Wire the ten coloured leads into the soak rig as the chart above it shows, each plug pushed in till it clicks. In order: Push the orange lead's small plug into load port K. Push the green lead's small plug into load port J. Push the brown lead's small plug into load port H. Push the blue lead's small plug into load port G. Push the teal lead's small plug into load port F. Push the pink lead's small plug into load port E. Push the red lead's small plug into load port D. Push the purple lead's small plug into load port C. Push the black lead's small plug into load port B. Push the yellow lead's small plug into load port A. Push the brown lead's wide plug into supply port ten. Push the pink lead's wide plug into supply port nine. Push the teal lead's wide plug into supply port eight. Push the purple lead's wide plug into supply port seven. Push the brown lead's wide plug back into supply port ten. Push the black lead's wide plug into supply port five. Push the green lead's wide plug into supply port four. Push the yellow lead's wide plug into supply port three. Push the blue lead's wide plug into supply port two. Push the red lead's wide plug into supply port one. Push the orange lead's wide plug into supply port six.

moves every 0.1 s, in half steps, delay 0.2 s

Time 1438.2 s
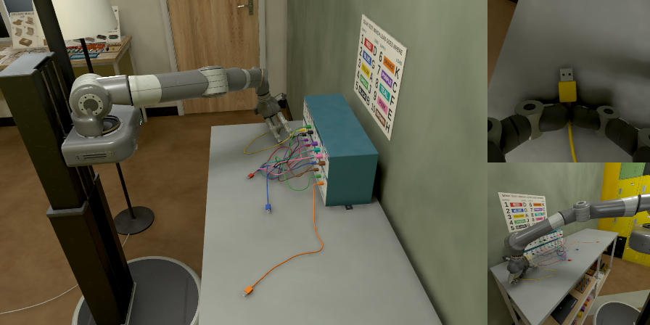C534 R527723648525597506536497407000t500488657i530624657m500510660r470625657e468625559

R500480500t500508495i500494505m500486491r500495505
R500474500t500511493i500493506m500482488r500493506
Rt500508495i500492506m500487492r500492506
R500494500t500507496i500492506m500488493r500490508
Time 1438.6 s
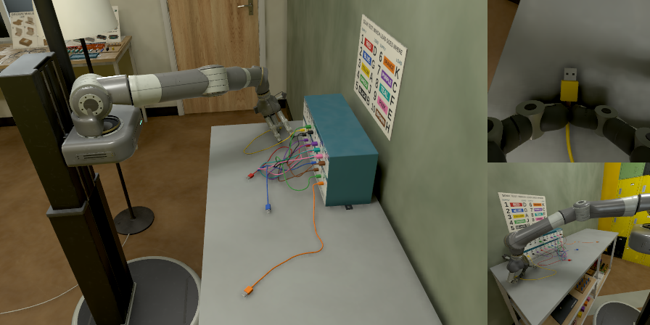C534 R527721648525597506536496407000t500488658i530623658m500509661r470624658e469623559

Ri500492506r500493505
Ri500492505
R500496498i500492505r500498501
R500478498502502498500i500492505r500497502
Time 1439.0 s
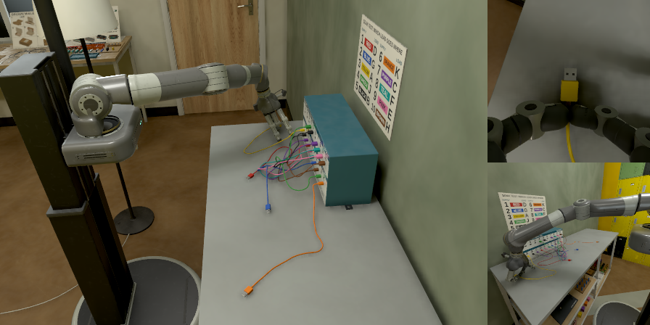C534 R527719648525597506536496407000t500489658i530613666m500509661r470610669e469622559

R501456494i500492505r500496502
R499440482501504496500i500492504r500496502e510458466
R497432470503508491500i500492504e514448455
R497432448502512487500t500508495i500494503m500486492r500496502
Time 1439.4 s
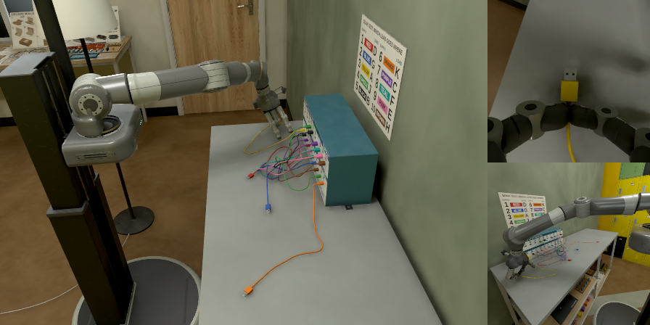C534 R527714647527596507535497406000t500489658i530603672m500509661r470607671e470618556

R497438429503516485500t500509494m500484490r500495503
R497444417503518483500t500511493m500482488
R496448413501518482500t500512492m500480486r500496502e495428428
R494450414501518482500t500514491m500478484r500499500e489430437
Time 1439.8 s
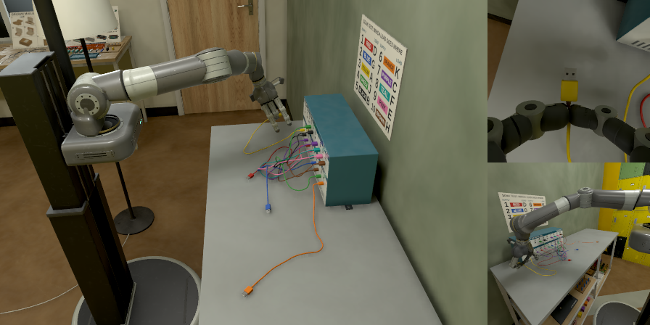C534 R527699637537593506526496404000t500489658i530596676m500509661r470602674e473603543

R494450414501520482500t500515490m500475483r500499500e482428446
R496448413498520480500m500475482r500499500e479430453
R498450413498518480500r500497501e476436458
R501450414497518482500t500516489r500497501e472438460
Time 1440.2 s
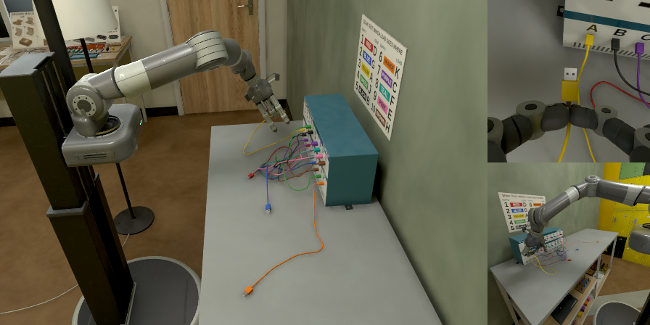C534 R526687617551586502512496401000t500489658i530595676m500509661r470598675e470587528

R507458417497518484500e474448466
R530486440497514486500e491482483
R552516464496510489500e508516501
R558534485497508492500e519536513
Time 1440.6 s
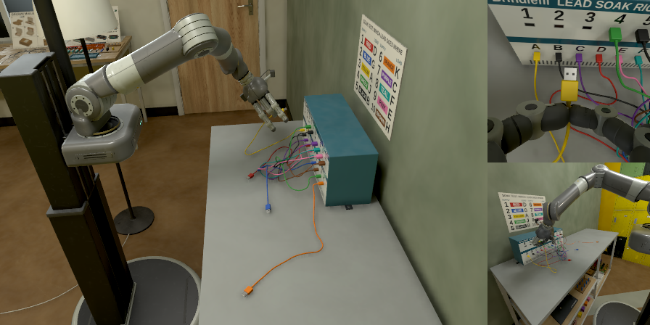C534 R526676598562578494498494400000t500489658i530595676m500509661r470595676e464573518

R552538497t500514491i500499500m500477484r500499500e521544514
R541532503500502498500t500516489m500475482
R531526503
R516514501
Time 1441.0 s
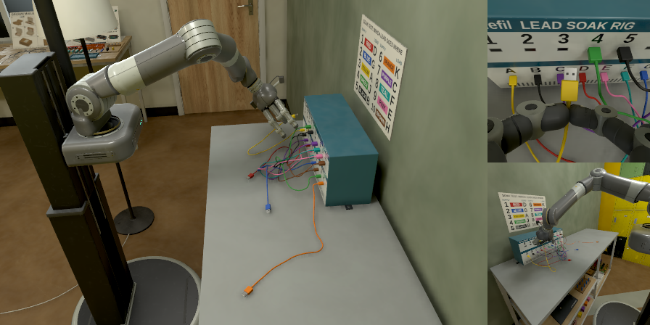C534 R538682593566574489492493401000t500489658i530595676m500509661r470594676e468580519

Rt500515490m500476483
R500500500t500513491m500479485
Rt500510494i500497501m500484490r500497501
Rt500507496i500498501m500488493r500498501
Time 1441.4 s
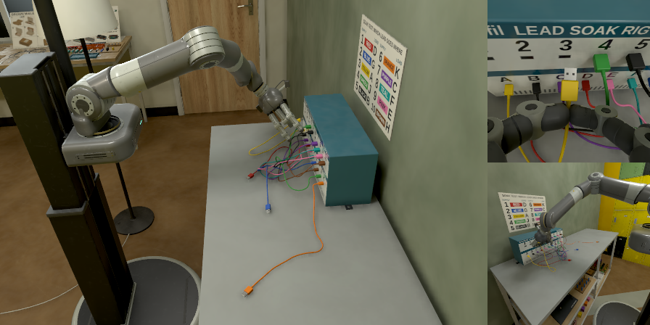C534 R542686593566574489491493401000t500489659i530594676m500509661r470594676e469584521

R504504499t500506496i500499500m500490494r500499501
R510508498t500505497i500501500m500492495r500501500
R514510497t500504498i500504499m500493496r500504499
R514510499t500503498i500507497m500494497r500507497
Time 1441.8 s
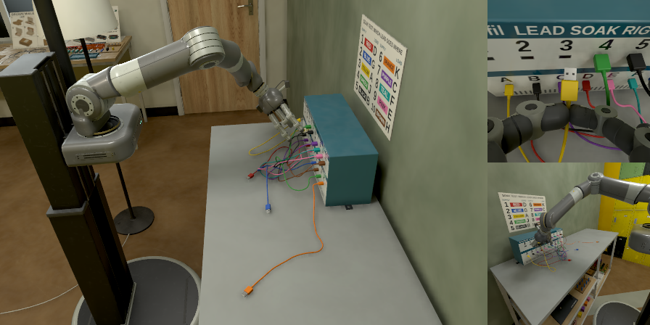C534 R542686593567574489491493401000t500489659i530592677m500509661r470592677e469584521

R510508500i500509495m500495497r500510495
R510508498500498498500i500510495r500510495
R508506499i500509495r500509495
R506504499i500507496r500506496
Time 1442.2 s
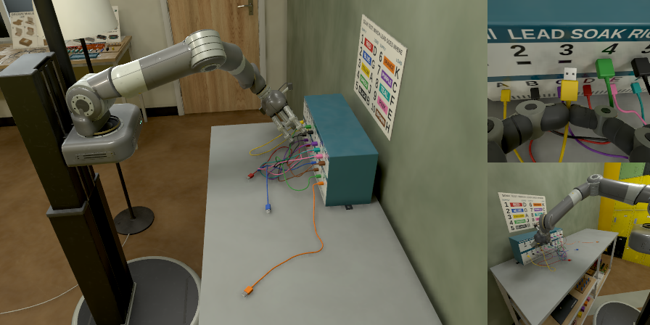C534 R545688593567574489491493401000t500489659i530599674m500509661r470599674e470586521

hold
Ri500503498r500503498
hold
hold
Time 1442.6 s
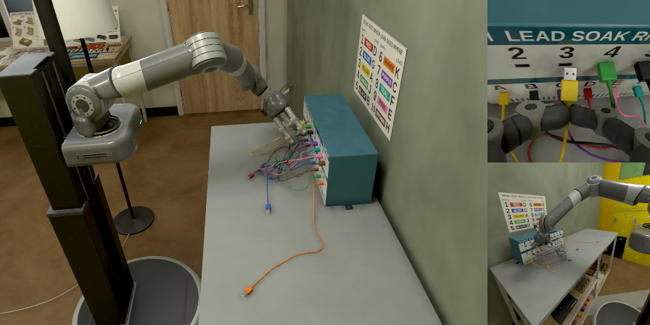C534 R547689593567573489492493401000t500489659i530609669m500509661r470608669e470587521

R504502501
R507502505
R507504505
R505506503
R504508501
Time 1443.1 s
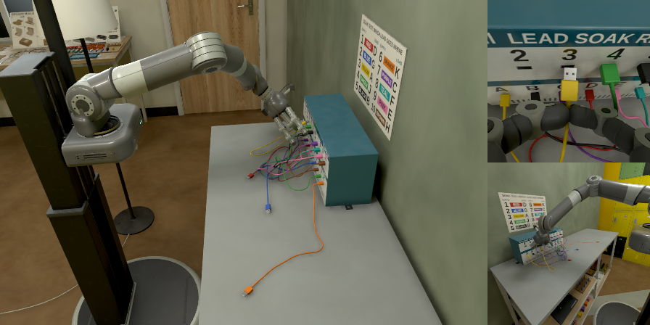C534 R548690594567573489492493401000t500489659i530609668m500509661r470610668e471588522

R504508501
R504504501
R504500499
R504498499
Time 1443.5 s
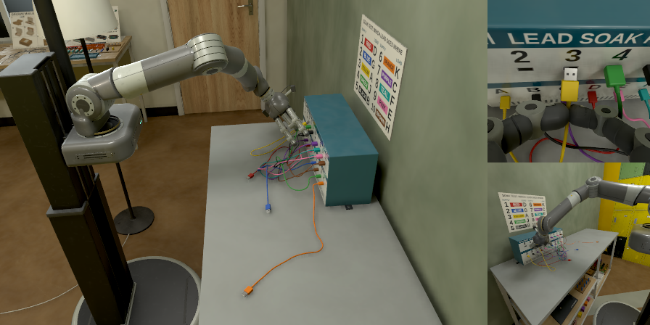C534 R549691594567573489492493401000t500489659i530609668m500509661r470610668e471589523

R504496499
R504496499e501504494
R504496499
R504494497501498492500
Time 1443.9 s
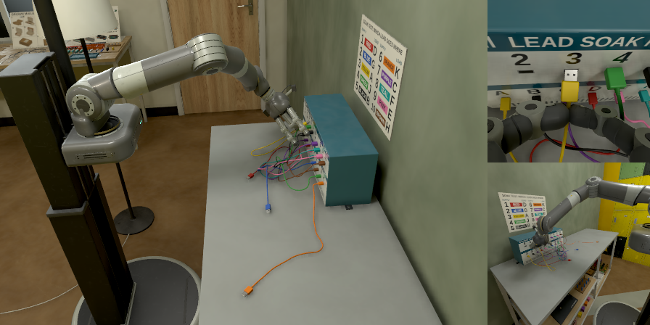C534 R549691594567573489492493401000t500489659i530609668m500509661r470610668e471589523

R501492496503494481500
R499490494502492475500
R501490494502492475500
R503490495502494475500
